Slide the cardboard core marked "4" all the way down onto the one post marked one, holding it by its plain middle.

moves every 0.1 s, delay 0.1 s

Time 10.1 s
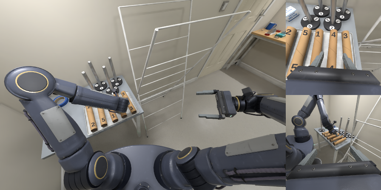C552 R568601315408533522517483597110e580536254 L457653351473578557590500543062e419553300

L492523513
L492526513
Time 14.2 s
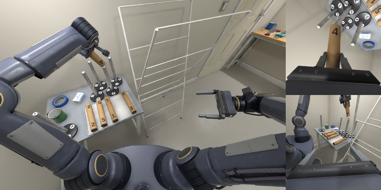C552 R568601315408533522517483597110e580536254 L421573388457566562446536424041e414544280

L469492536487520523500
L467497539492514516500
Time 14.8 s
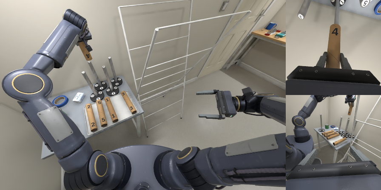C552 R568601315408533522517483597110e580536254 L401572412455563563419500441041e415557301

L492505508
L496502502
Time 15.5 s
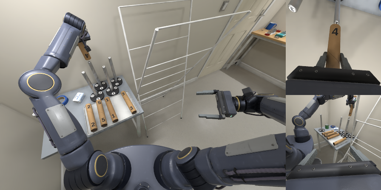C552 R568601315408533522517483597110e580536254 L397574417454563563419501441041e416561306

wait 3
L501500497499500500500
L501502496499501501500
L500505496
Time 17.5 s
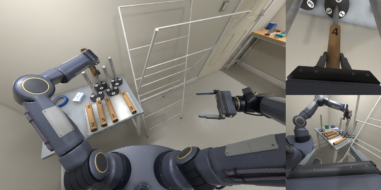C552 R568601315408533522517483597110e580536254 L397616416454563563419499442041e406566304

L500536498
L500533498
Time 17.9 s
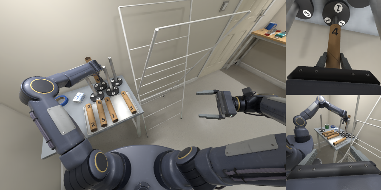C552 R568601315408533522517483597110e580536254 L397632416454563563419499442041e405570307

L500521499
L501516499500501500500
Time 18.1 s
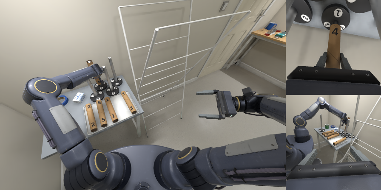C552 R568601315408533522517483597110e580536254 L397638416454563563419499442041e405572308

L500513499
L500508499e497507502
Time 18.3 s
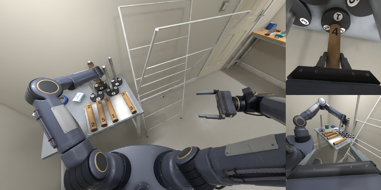C552 R568601315408533522517483597110e580536254 L397642416455563563418499442041e405574309

L500505499
hold
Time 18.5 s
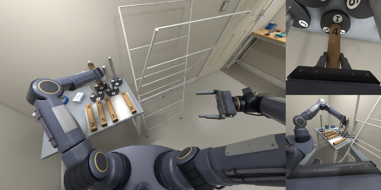C552 R568601315408533522517483597110e580536254 L397644416455563563418499442041e404575310

hold
L500499499
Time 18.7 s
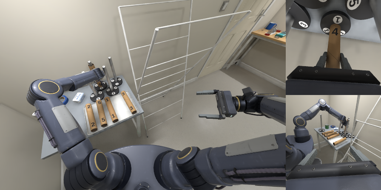C552 R568601315408533522517483597110e580536254 L397645416455563563418499442041e404575310

hold
L500499499500500500525
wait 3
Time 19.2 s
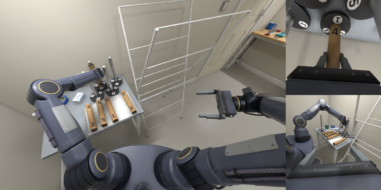C552 R568601315408533522517483597110e580536254 L397645416455563563418499443044e404575310

hold
hold
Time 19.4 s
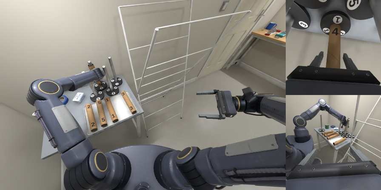C552 R568601315408533522517483597110e580536254 L397645416455563563418499443066e404575310

hold
L500495499
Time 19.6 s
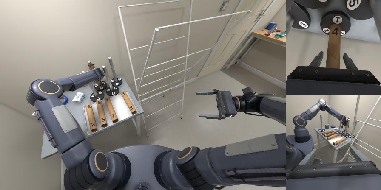C552 R568601315408533522517483597110e580536254 L397645416455563563418499443066e404575310

L500489499
L500479499
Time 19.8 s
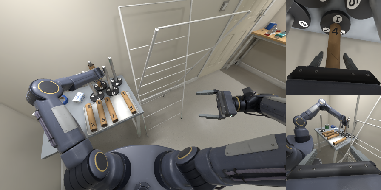C552 R568601315408533522517483597110e580536254 L397643416455563563418499442066e404575309

L500470499
L501460498
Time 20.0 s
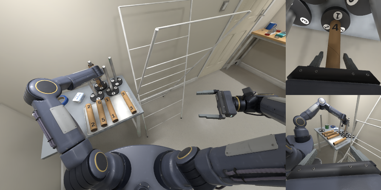C552 R568601315408533522517483597110e580536254 L397638416455563563418499443066e405573308

L502452497
L503448494
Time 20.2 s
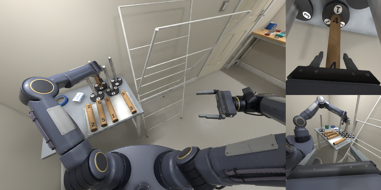C552 R568601315408533522517483597110e580536254 L397629415455563563418499443066e405570306

L504448491
L507449486
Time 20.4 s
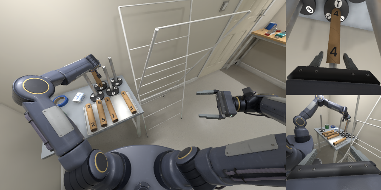C552 R568601315408533522517483597110e580536254 L398618414455563563418499443066e406565303

L512454480
L516460474
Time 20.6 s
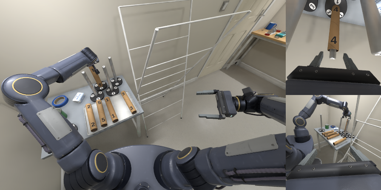C552 R568601315408533522517483597110e580536254 L400607411455563563418499443066e407561299

L519465470
L518476472
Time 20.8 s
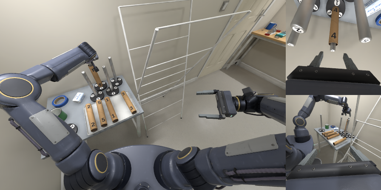C552 R568601315408533522517483597110e580536254 L404598405455563563418499443066e408555294

L516484475
L511491481
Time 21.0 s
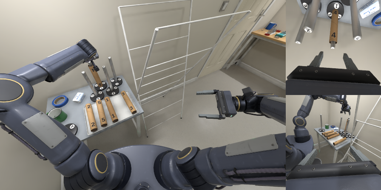C552 R568601315408533522517483597110e580536254 L408594399455563563418499443066e409551289

L507495489
L503498495
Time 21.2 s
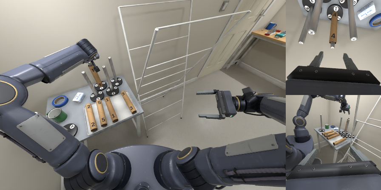C552 R568601315408533522517483597110e580536254 L410592396455563563418499443066e410549285

hold
hold
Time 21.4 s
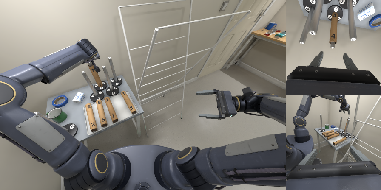C552 R568601315408533522517483597110e580536254 L410592395455563563418499443066e410548284

hold
hold
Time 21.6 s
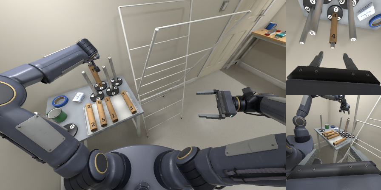C552 R568601315408533522517483597110e580536254 L410592395455563563418499443066e410548284

hold
hold
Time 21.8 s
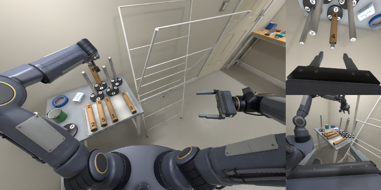C552 R568601315408533522517483597110e580536254 L410592395455563563418499443066e410548284

hold
hold
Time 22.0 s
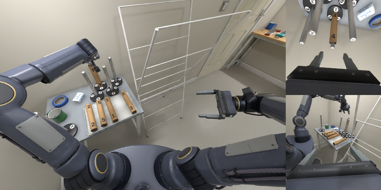C552 R568601315408533522517483597110e580536254 L410592395455563563418499442066e410548284

done
